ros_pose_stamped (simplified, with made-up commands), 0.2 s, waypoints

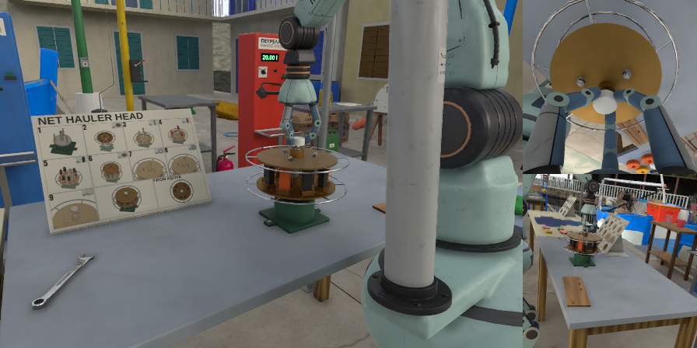R 381 -16 222, -1 -2 -100, 33 -94 2, 27, tips 0 -24 145, 12 8 145, -22 14 146. Base. Camera -271 539 403, 78 -54 -31, -56 -83 2
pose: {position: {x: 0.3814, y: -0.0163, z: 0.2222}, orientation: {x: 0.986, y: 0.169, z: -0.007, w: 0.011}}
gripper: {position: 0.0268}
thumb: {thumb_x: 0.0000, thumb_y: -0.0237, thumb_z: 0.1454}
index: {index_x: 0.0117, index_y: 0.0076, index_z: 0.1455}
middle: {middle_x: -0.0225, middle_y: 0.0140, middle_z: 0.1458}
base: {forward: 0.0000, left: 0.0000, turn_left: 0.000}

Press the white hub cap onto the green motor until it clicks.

pose: {position: {x: 0.3814, y: -0.0163, z: 0.2134}, orientation: {x: 0.986, y: 0.169, z: -0.007, w: 0.009}}
gripper: {position: 0.0111}
thumb: {thumb_x: 0.0000, thumb_y: -0.0076, thumb_z: 0.1383}
index: {index_x: -0.0083, index_y: 0.0016, index_z: 0.1345}
middle: {middle_x: 0.0017, middle_y: -0.0012, middle_z: 0.1326}
base: {forward: -0.0003, left: -0.0001, turn_left: 0.000}
